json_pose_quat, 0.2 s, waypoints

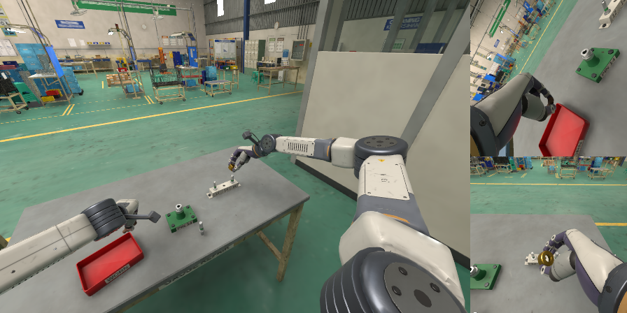R 618 -506 187, 26 51 -82, 89 -45 0, 28, tips 16 25 124, 24 68 125, 6 68 125, -10 43 56, -22 42 51. L 649 -79 135, 23 9 -97, -84 52 -15, 2, tips 15 -35 124, 17 -57 125, 6 -46 63, -10 -42 56, -22 -42 51. Base. Camera 117 -61 645, 63 -58 -52, -67 -74 0
{"right": {"position": [0.618, -0.506, 0.187], "rotation": [0.159, -0.812, -0.499, -0.257], "gripper": 0.028, "thumb": [0.016, 0.025, 0.124], "index": [0.024, 0.068, 0.125], "middle": [0.006, 0.068, 0.125], "ring": [-0.010, 0.043, 0.056], "little": [-0.022, 0.042, 0.051]}, "left": {"position": [0.649, -0.079, 0.135], "rotation": [0.124, -0.489, 0.863, -0.018], "gripper": 0.002, "thumb": [0.015, -0.035, 0.124], "index": [0.017, -0.057, 0.125], "middle": [0.006, -0.046, 0.063], "ring": [-0.010, -0.042, 0.056], "little": [-0.022, -0.042, 0.051]}, "base": [0.000, 0.000, 0.000]}

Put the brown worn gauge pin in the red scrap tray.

{"right": {"gripper": 0.014, "thumb": [0.018, 0.050, 0.116], "index": [0.022, 0.054, 0.121], "middle": [0.006, 0.055, 0.120], "little": [-0.021, 0.042, 0.050]}, "left": {"position": [0.643, -0.033, 0.101], "rotation": [0.218, -0.399, 0.889, 0.052], "gripper": 0.000, "thumb": [0.017, -0.050, 0.119], "index": [0.019, -0.042, 0.119], "middle": [0.006, -0.045, 0.063], "little": [-0.021, -0.042, 0.051]}}
